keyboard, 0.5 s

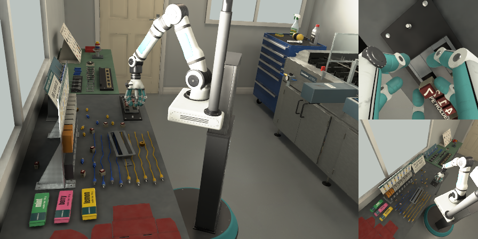R -198 816 1915, 5 96 -27, -19 28 94, 48, tips 0 -32 146, 30 -10 146, 19 26 146, -19 26 147, -30 -10 146. Base. Camera 883, 4 42 90, 100 -8 0

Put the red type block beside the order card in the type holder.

> f18 x3 middle 0 -1 0
